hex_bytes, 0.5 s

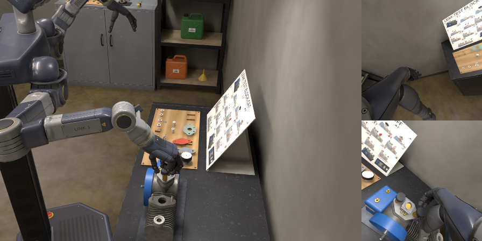R -20 705 799, 1 100 2, 100 -1 1, 31, tips 14 23 124, 23 69 125, 6 70 125, -10 41 60, -22 40 54. L -258 528 1593, 0 100 0, -95 0 -32, 96, tips 15 12 123, 21 -106 124, 4 -106 125, -13 -107 122, -28 -104 102. Base. Camera 887, 2 55 84, 100 -4 0

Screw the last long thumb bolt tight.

70B7977E281A7D8800ABA8008008008008008008008008008027FB8218007FC8397FA800802800800800000800800800800800800800800800800800800800800800800800800
